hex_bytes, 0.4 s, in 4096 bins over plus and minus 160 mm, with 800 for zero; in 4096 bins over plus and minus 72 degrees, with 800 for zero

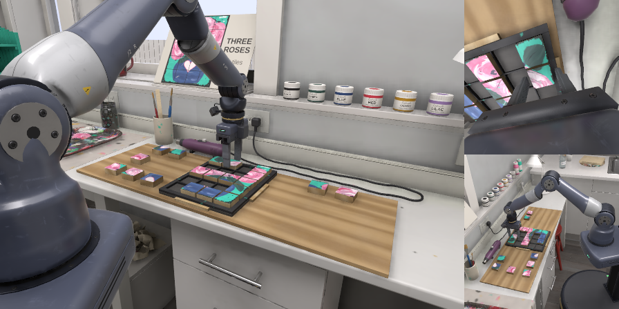R 5 339 855, 0 100 1, 50 -1 87, 56. Base. Camera 381, 0 35 94, 100 -1 0

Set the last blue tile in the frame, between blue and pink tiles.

AA37F37048008008007E3800800800
